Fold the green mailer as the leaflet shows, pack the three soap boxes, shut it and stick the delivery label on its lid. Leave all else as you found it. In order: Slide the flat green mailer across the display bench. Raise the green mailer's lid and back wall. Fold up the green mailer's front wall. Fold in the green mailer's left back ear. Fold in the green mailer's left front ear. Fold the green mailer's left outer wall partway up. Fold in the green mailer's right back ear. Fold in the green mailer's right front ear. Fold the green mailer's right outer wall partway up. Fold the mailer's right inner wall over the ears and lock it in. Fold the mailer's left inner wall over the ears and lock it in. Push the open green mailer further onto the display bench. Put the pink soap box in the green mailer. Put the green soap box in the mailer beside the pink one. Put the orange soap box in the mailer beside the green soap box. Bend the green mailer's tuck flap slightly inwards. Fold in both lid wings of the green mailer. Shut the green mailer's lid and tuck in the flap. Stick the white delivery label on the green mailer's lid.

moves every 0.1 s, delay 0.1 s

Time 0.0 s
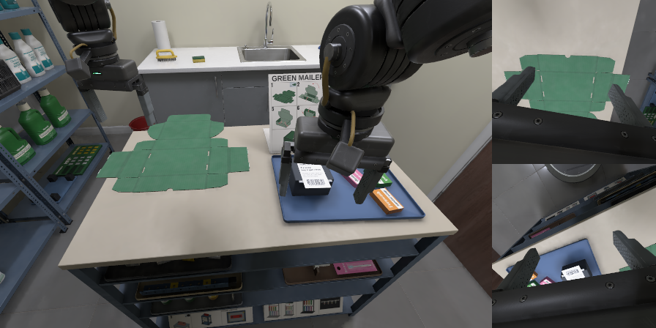C541 R534566305500600500401500513110e583469267 L434561357500600500401500513110e405488301 E508541

hold
R501500500500503500500e504502503 L501500499500502500500
R502500500500509500500e509505507 L502500497500504500500
R505500500500519500500 L505500494500508500500
R509500500500530500500 L507500491500513500500
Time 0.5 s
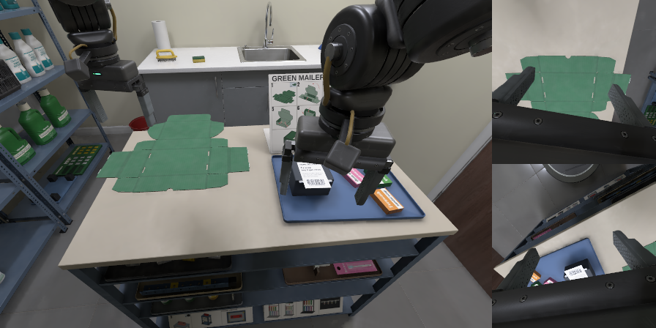C541 R535566305500600500402500521110e584470268 L435561356500600500401500516110e405488301 E508541

R512499500500540500500 L509500488500518500500
R514498499500548500500 L510500485500521500500
R515498499500552500500 L512500484500523500500
R515499500500554500500 L513501484500524500500
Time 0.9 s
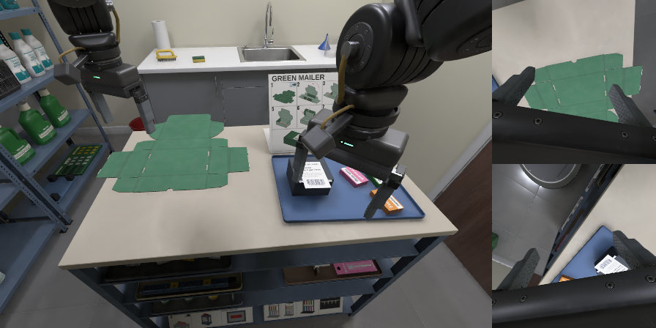C541 R540565305500600500433500575110e591472269 L439561351500600500410500543110e404487298 E508541

R515499501500555500500e514503498 L513501484500524500500
R515499500500555500500e512502497 L512501484500524500500e500494492
R516499500500555500500e513502496 L512500483500524500500
R515499499500554500500 L512500483499524500500
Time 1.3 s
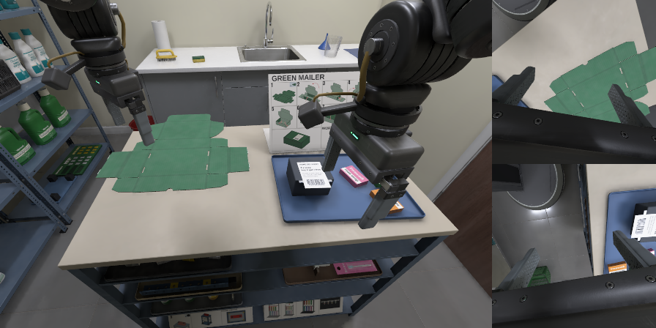C541 R546565305500600500500500600110e596473268 L444562345500600501428499569110e403484295 E508541

R515499500500555500500 L513501483499524500500
R515499500500554500500 L512501484500523500500
R515499501500554500500e512503496 L512501484500523500500
R515499500500554500500e511502495 L512501484500524499500
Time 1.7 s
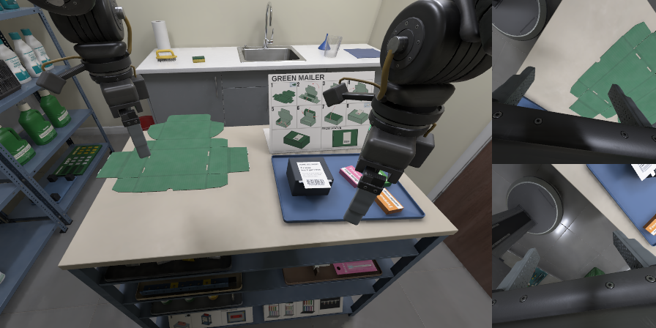C541 R551564306500600500566500575110e602475267 L448562338499600500453499588110e403483293 E508541

R515498499500555499500e511502495 L512501483499524499500
R516498499500555500500e512504496 L512501483500524500500e499501500
R515499500500554500500e512504496 L512500484500524500500e499502502
R516499501500554500500e512504496 L512500485500524500500
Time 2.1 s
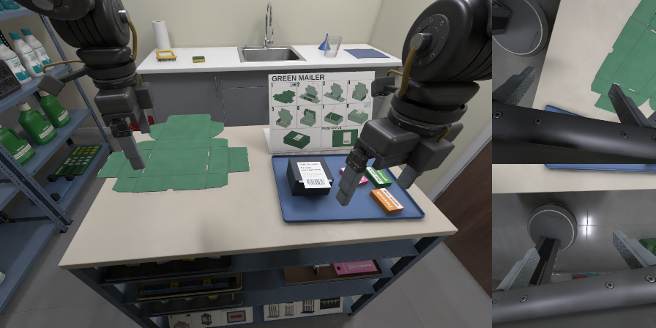C541 R557564306500600500598500521110e606476266 L452562333500600500480500598110e403482293 E508541

R515499500499555500500e511504497 L512501485499523500500
R515499500499555500500e511504496 L512501484500523500500
R515499500500555500500 L512501483500524500500
R515499500500554499500e516510502 L512500483500524500500
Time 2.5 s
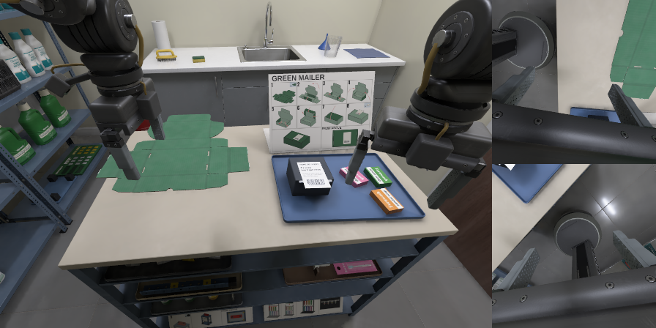C541 R563563306500600500582500442110e611478264 L458563326500600500516500599110e404482292 E508541

R514499500500550499500e516512504 L512500485499522500500
R513500500500546500500e513509502 L511501487500520500500
R510500501500536500500 L508501490500515500500
R507499500500525500500 L505500492500511500500
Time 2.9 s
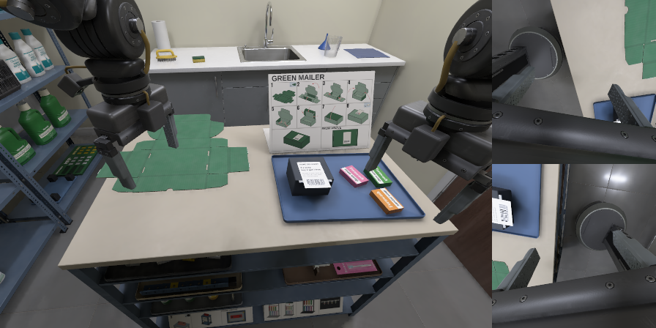C541 R568563306500600500539500408110e616481265 L461563321500600500539500592110e405481292 E508541

R503499499500514500500 L502500495500506499500
hold
R500500500
hold
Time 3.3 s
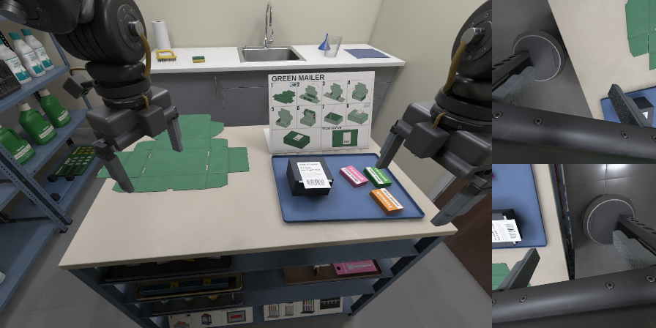C541 R569563306500600500522500402110e618482265 L462563320500600501546499589110e405480292 E508541

hold
hold
B500500504
B500500510
B500500518
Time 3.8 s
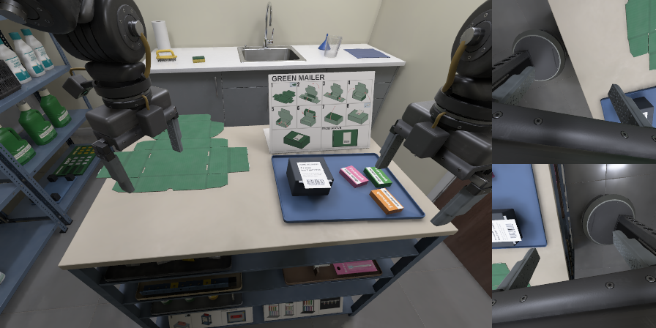C541 R569563306500600500522500402110e617482265 L462563320500600500546499589110e405481292 E508541

B500500525
B500500533
R499500500 B500500540
B500500545
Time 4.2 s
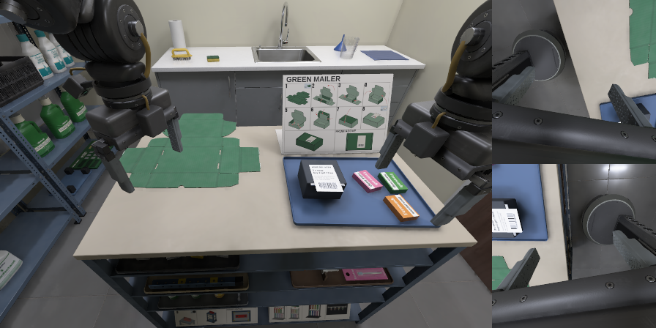C541 R569563306500600500522500402110e617482265 L462563320500600500546499589110e405481291 E508541

L499500500 B500500551
R499499500 B500500556
B500500562
L499500499 B500500567
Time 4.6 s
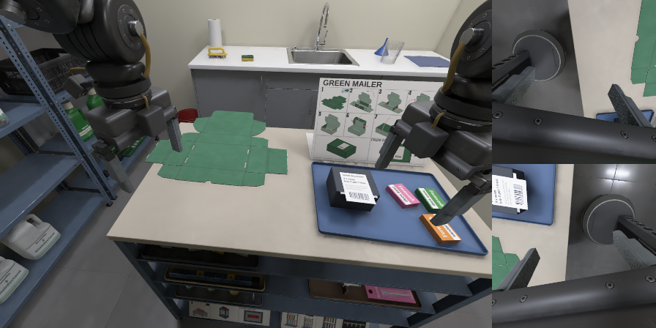C541 R569563306500600500522500402110e617482265 L462563320500600500546499589110e405481291 E508541

R499500500 B500500572
L499499499 B500500576
B500500578
B500500581
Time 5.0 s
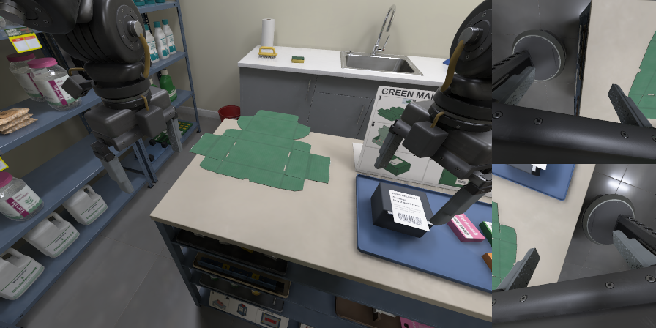C541 R569563306500600500522500402110e616482268 L462563320500600500546499589110e402480288 E508541

B500500584
B500500585
B500500586
B500500588
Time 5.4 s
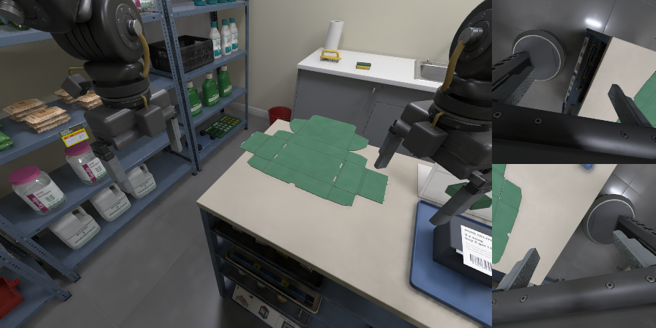C541 R569563306500600500522500402110e617482265 L462563320500600500546499589110e405480291 E508541

B500500586
B500500586
R500500500 L500500499 B500500586
B500500583
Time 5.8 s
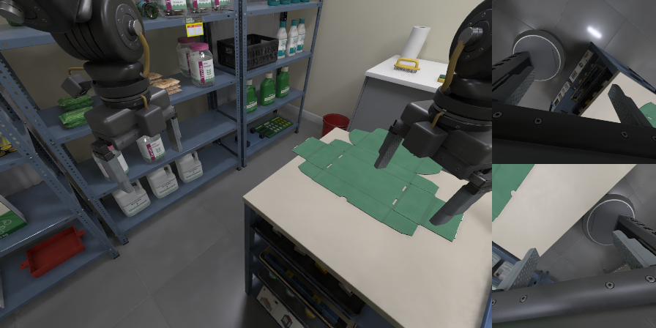C541 R569563306500600500522500402110e615482268 L462563320500600500546499589110e402481288 E508541

B500500580
B500500577
B500500574
B500500569
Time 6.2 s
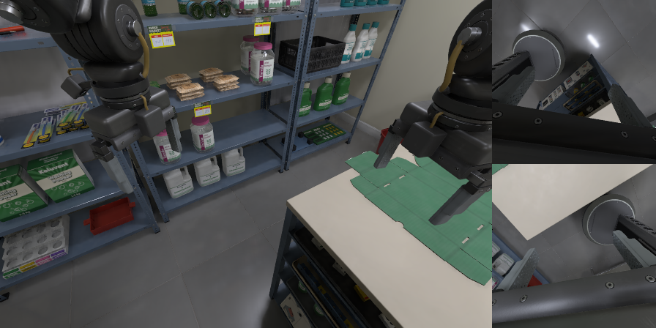C541 R569563306500600500522500402110e617482265 L462563320500600500546499589110e405481291 E508541

B500500565
R501500499 B500500560
L501500500 B500500554
B500500549
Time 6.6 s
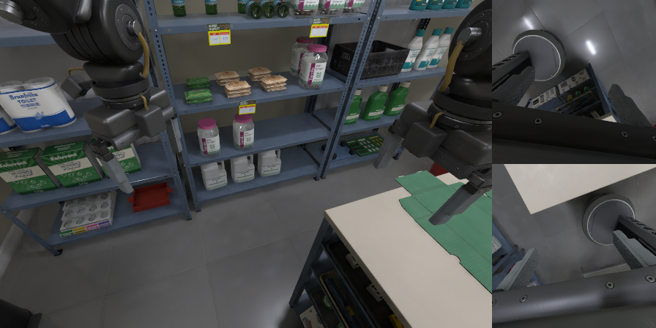C541 R569563306500600500522500402110e617482265 L462563320500600500546499589110e405481291 E508541

B500500543
B500500535
B500500528
B500500522
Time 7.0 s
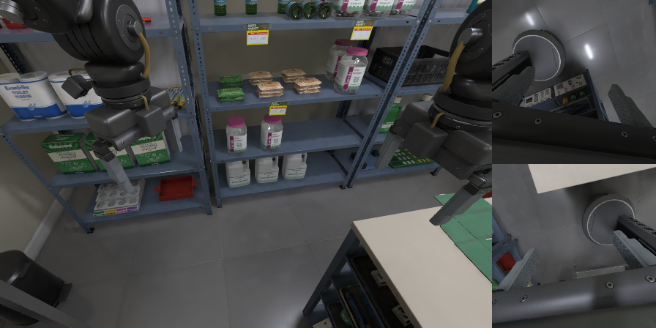C541 R569563306500600500522500402110e617482265 L462563320500600500546499589110e405481291 E508541

R501500499 L501500500 B500500515
L502500500 B500500508
B505500502
L501499500 B516500500
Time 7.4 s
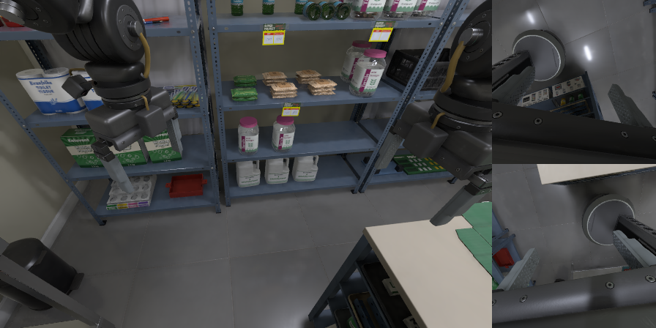C541 R569563306500600500522500402110e618482265 L462563320500600500546499589110e405481291 E508541

B531500499
R501502505 B545500499
B555500500
B557500500
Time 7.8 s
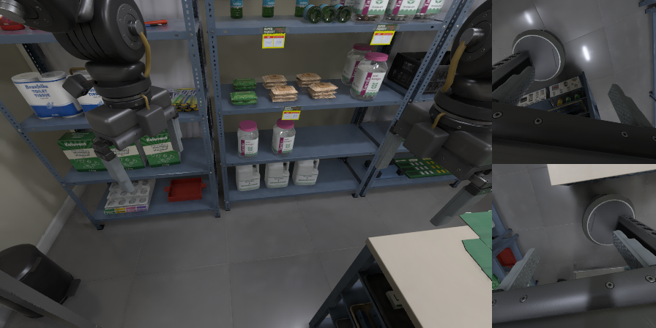C541 R569563306500600501522501402110e618482266 L462563320500600501546499589110e405481293 E508541

B556500500
B549500500
B537500500
B522500500
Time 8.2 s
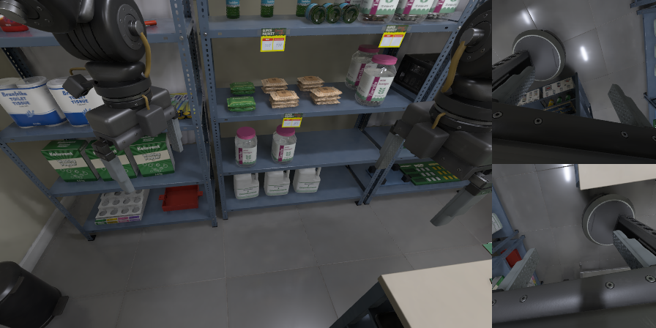C541 R569564306500600500522500402110e617482264 L462563320500600500546500589110e405480291 E508541

B508500499
B501500494
B500500486
B502500477
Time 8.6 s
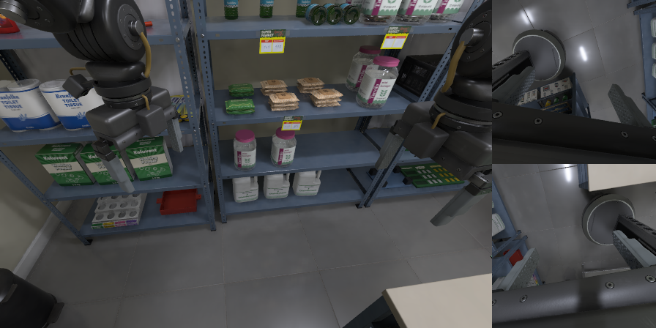C541 R569563306500600500522500402110e618482264 L462563320500600500546500589110e405480291 E508541

R502501503 L502501503 B503500469
R502501503 B504500461
R502500500500501500500 B504500454
L501499498 B505500448
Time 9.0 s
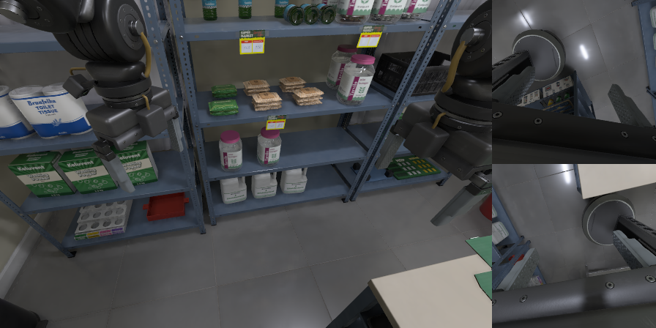C541 R569563306500600500522500402110e618482264 L463563320500600500546500589110e405480291 E508541

B505500441
L501500500 B506500435
L501501502499501501500 B507500430
B507499426
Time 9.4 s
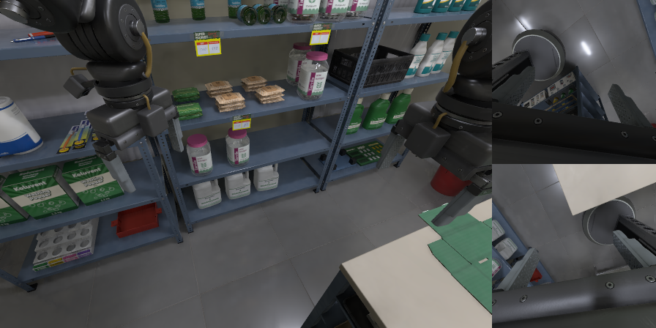C541 R569563306500600500521500402110e619482262 L463563320500600500546499589110e408480295 E508541

B507499422
R501500498 B508499419
B508499417
B508499416
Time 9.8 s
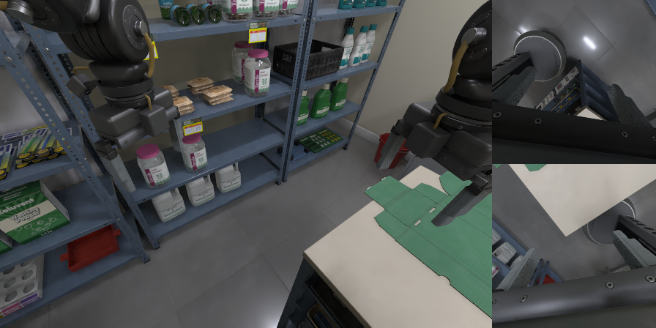C541 R569563306500600500521500402110e618482264 L463563320500600500547501588110e406480292 E508541

B508499414
B508499413
B508499415
B508499417
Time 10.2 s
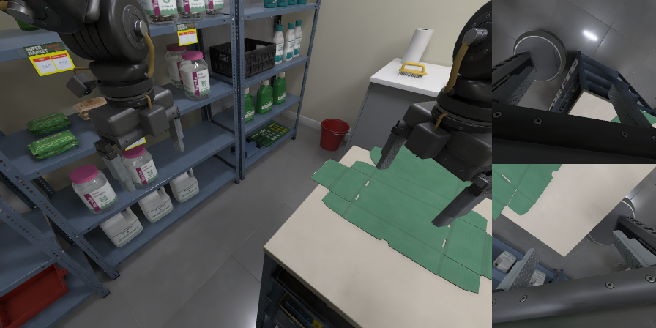C541 R569563305500600500521500402110e618482264 L463563320500600500547501588110e406480292 E508541

B508499420
B507499423
B507499427
B506499432
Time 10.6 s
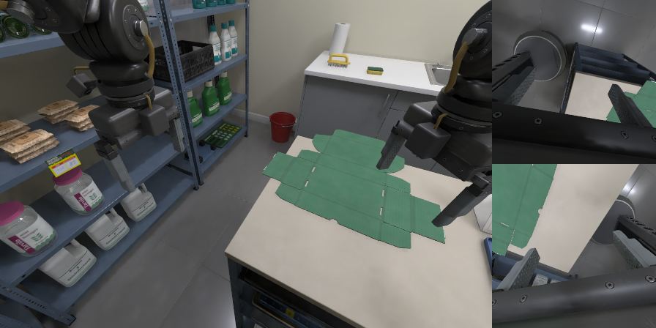C541 R569563305500600500521500402110e618482264 L463563320499600500547501588110e406480292 E508541

B506499437
B505499442
B505499449
R499499500 L499500499 B504499455
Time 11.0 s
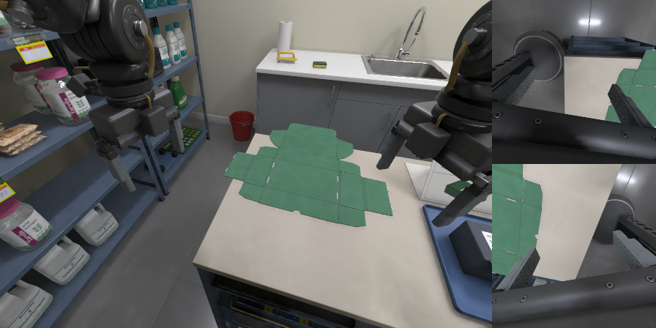C541 R569563306500600500521500402110e618482264 L463563320499600500547501588110e406480292 E508541

B503499462
B502500471
R499500500 L499499499 B502500479
B502500486
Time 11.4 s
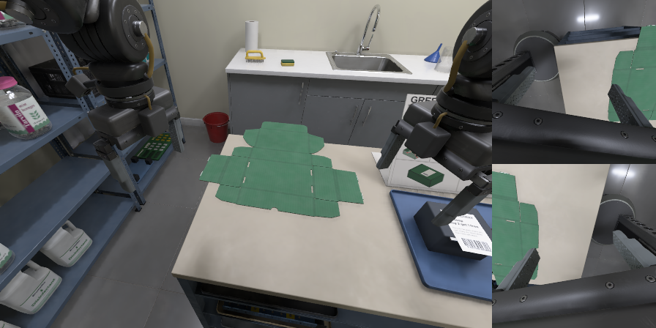C541 R569563306500600500521500402110e618482264 L463563320499600500547501588110e406480292 E508541

R498500501 L498500500500499499500
hold
hold
hold
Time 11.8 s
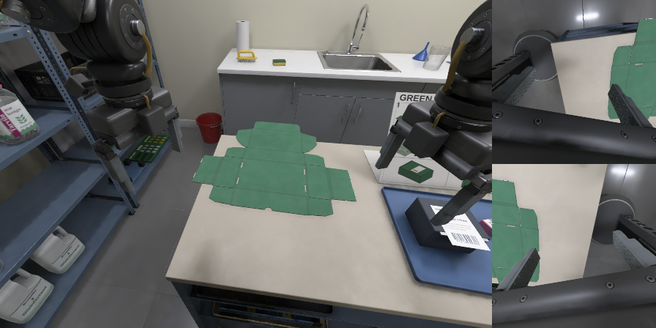C541 R569563306500600500521500402110e617482264 L462563320500600500546500589110e405481292 E508541

hold
hold
hold
hold
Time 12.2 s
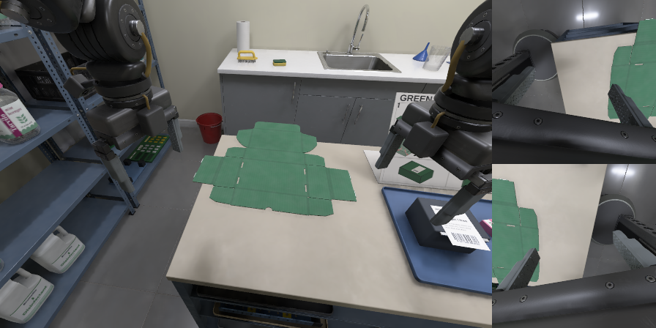C541 R569563306500600500521500402110e617482265 L462563320500600500546500589110e405481292 E508541

hold
E499501
E488511
E473524
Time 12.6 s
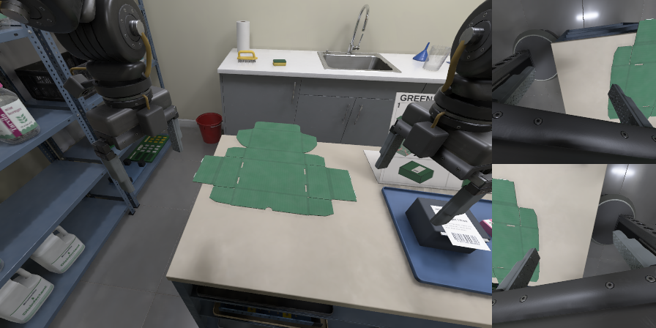C541 R569563306500600500521500402110e617482265 L462563320500600500546500589110e405481292 E507541

E466530
E473524
hold
hold
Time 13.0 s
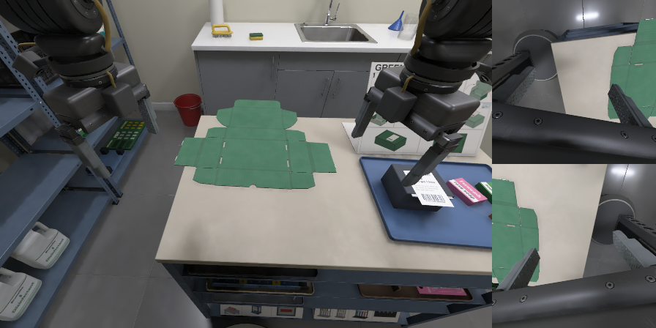C547 R560561314500600500532500405110e612480279 L452561316500600500536500593110e398478282 E501547

hold
hold
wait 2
R500499500 L500499500
R500496500e500496500 L500496500e500496500
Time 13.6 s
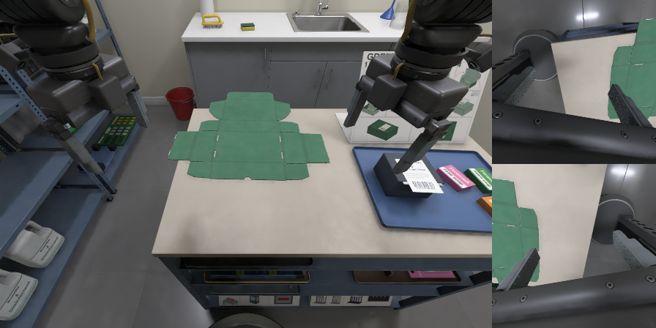C548 R558560316500600500534500406110e611479281 L450560315500600500534500594110e397478280 E500548

R500489500e500489500 L500489500e500489500
R500482500e500481500 L500482500e500481500
R500475499e500476499 L500475499e500477499
R500470499e499474497 L500470499e501474497
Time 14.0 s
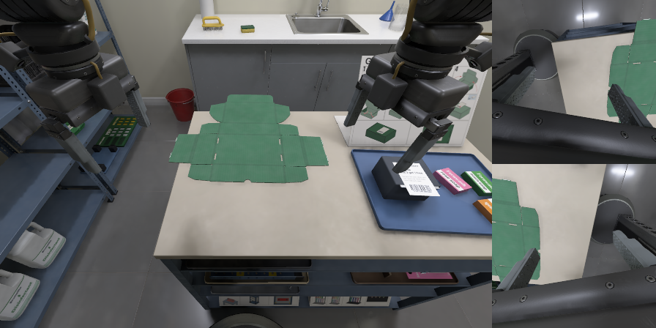C548 R558560316500600500534500406110e611480281 L450560315500600500534500594110e397479280 E500548

R500471500e500475498 L500471500e500475498
R500475500e500476500 L500475500e500476500
R500477500e500477501 L500478500e500477501
R500478500e500477500 L500478500e500477500
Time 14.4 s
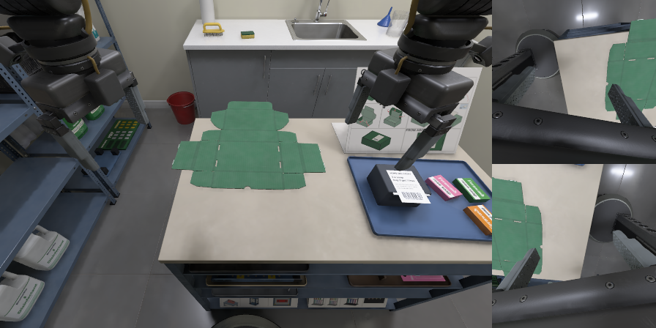C548 R558559315500600500534500406110e611480280 L450559315500600500534500594110e397479279 E500548

R500478500e500477500 L500478500e500478500
R500477500e500477500 L500476500e500477500
R500476500e500477500 L500476500e500477500
R500477500e500477501 L500478500e500477500
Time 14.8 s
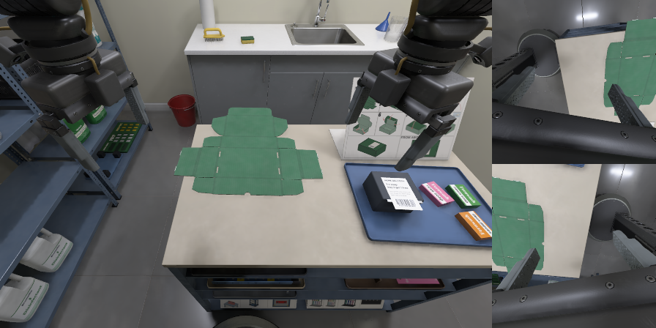C548 R558559315500600500534500406110e611480280 L450559315500600500534500594110e397478279 E500548

R500477500e500477501 L500478500e500477501
R500480500e500477502 L500480500e500477502
R500485500e501481503 L500484500e499481503
R500492500e500489502 Le499489502
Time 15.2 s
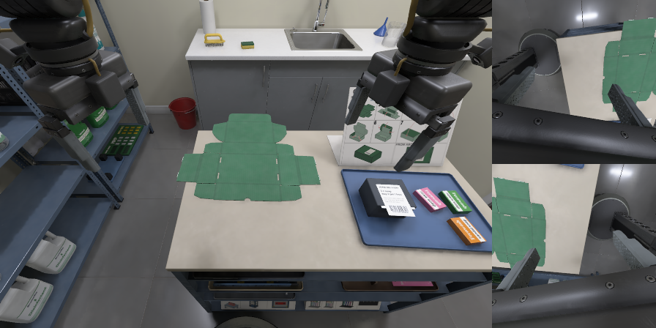C548 R558560316500600500534500406110e611480280 L450560315500600500534500594110e397479279 E500548

hold
R500500500
hold
hold
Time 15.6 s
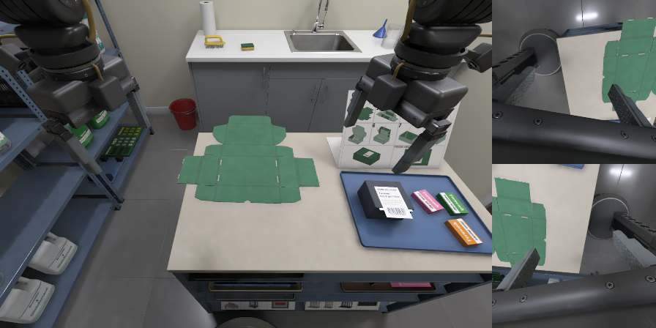C548 R558561316500600500534500406110e611479281 L450561315500600500534500594110e397478280 E500548

R501503506501501500500 L500502506501499500500
R501507514502502500500 L500507515
R502515527503503500500 L499515529503498499500
R502522540504504501500 L499522542504497499500
R503529552505506501500 L498529554505495499500
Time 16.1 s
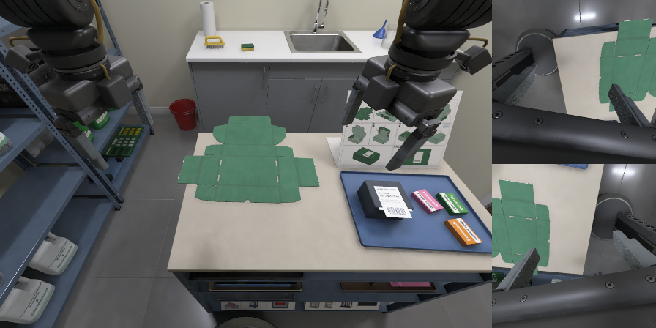C548 R558564323500600503531503405110e610482287 L450564323501600502532497595110e399481286 E500548

R504533559506507501500e490521531 L498533561506494499500e514520533
R505535562506507501500e487523532 L498535565507494499500
R505535562507507501500e487525531 L498535565508494499500e512532537
R505534562508507501500e490534534 L498535565508494499500e511538537
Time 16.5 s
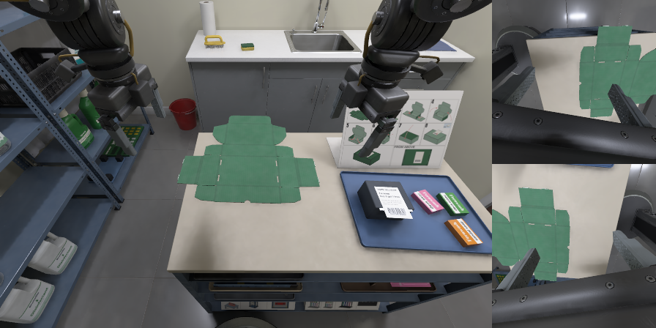C548 R560575341499600508524508403110e607489296 L450575342502600508526492596110e403487295 E500548

R504535562508507501500e491537534 L498535565508494499500e513538535
R504535563507507501500 L498535566508494499500e515541534
R504535563508507501500e485538530 L498535566507494499500
R504535563508507501500e483542529 L498535566507494499500
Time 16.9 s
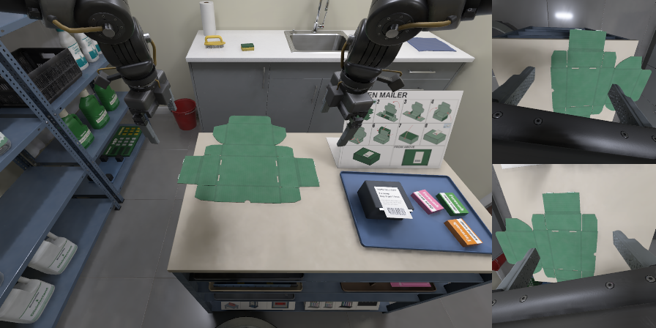C548 R561589364499599517515517403110e602502308 L449588367502598517518483597110e408502309 E500548

R505535562508508501500 L498534566508495499500e526545528
R505535563508508501500 L499535565508495499500
R504534563508507501500e470546524 L498535564508494499500
R503531557507506501500e467546522 L498531560507494499500
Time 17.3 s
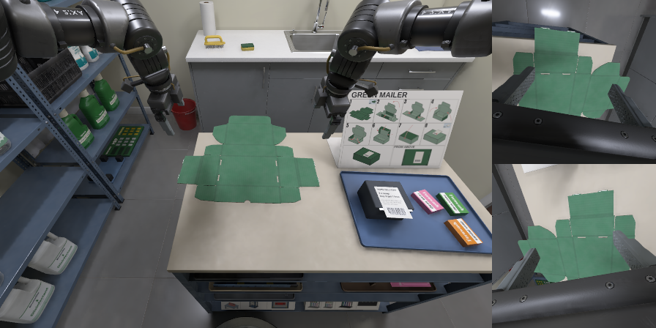C548 R563604391500596527504527404110e590522322 L448603395502596526510474596110e422523323 E500548

R504527548506506501500 L498527552506495499500e546550516
R503519535505504501500 L500519538505497499500e541544511
R502512524504503500500 L500513524504498500500
R500505512 L500504513503499500500
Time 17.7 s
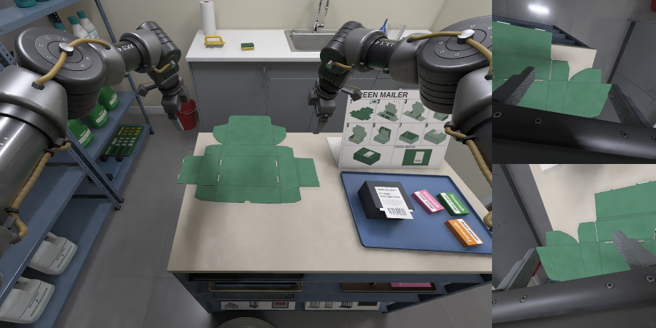C548 R564613407501595532498532405110e581533325 L447613411502595532504468595110e435537326 E500548

R499501504
R500499500501500500500
L501500500
hold
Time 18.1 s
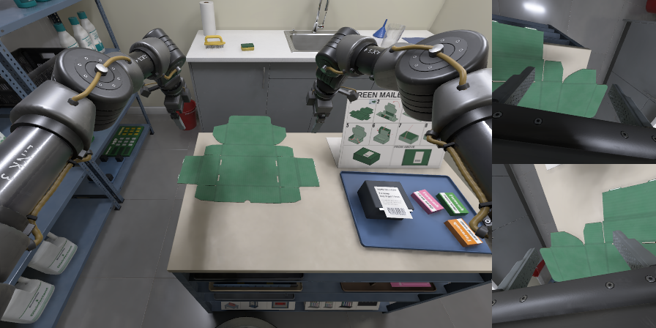C548 R564614410501594534497534406110e578536327 L447614415501594534503466594110e441542327 E500548

hold
R500500500
hold
R500505500e500508500 L500505499e499505500
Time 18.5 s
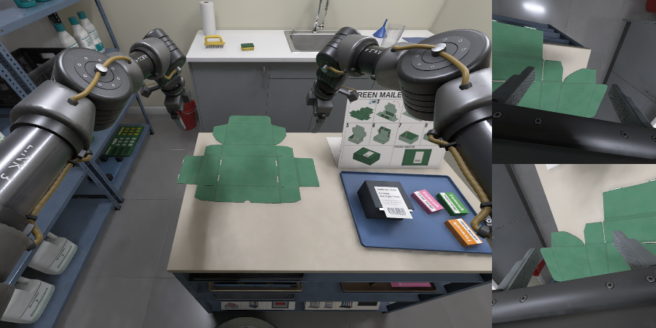C548 R564614410501594534497534406110e578536327 L447614415501594534503466594110e441542327 E500548

R500512500e500515500 L500512500e500512501
R500519500e500520500 L500519500e499518500
R500517501e500517500 L500517501e500517500
R500511500e500511500 L500511500e500512501
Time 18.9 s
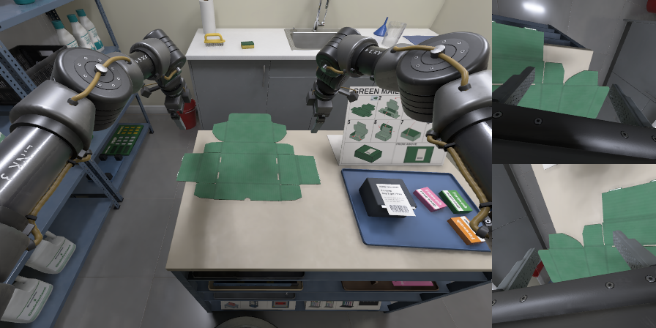C548 R564614410501594534497534406110e578535327 L447614415501594534503466594110e441541327 E500548

hold
hold
hold
hold
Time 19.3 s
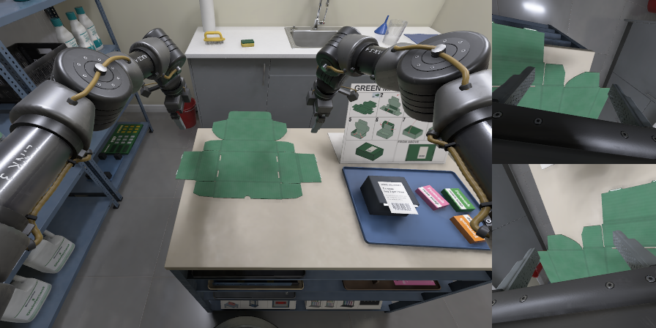C548 R564614410501594534497534406110e578536327 L447614415501594534503466594110e441542328 E500548

hold
R499508501500500500460 L501508500501500500460
R499517500501500500460 L502517499502500500460
R497532500503500500460 L505533499503500500460
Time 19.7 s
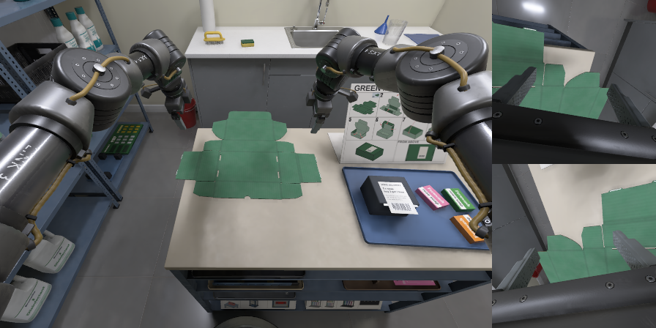C548 R564616410501594534497534406106e578537327 L447616415501594535503465594099e440542327 E500548

R497545500504500500460 L506545499504499500460
R496559500504499500460 L509559499506499500460
R497565501504499500460 L509563499506499500460
R496561500504500500460 L508561498506500499460
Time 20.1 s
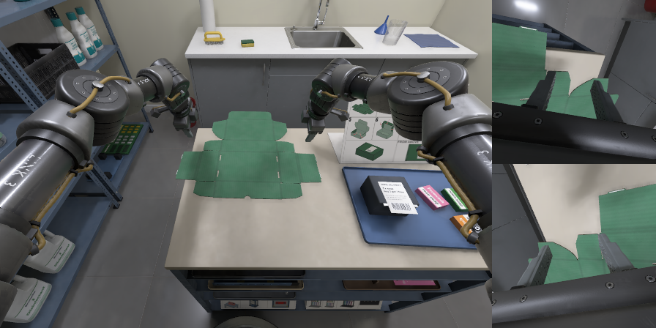C548 R563637411501592539497539408062e579551327 L450637414501591541503459591039e436554327 E500548

R497553499503500500460 L506553497504500499461
R498539497502500500460 L503540496503500500500
R499527497501500500467 L502528496
R500515498 L501516498
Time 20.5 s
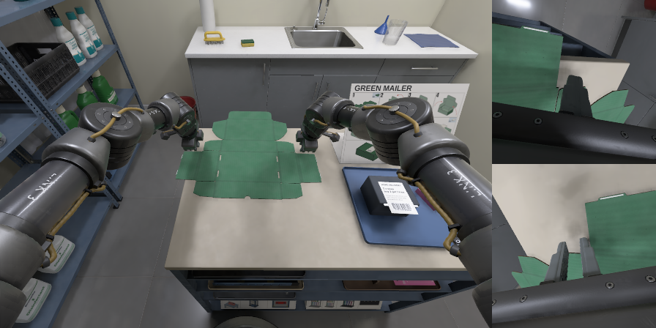C548 R562653410501591541497541409012e577562327 L452653413501590544502456590000e437565326 E500548

R500508498 L501508499
R500504499 L500503499
hold
hold
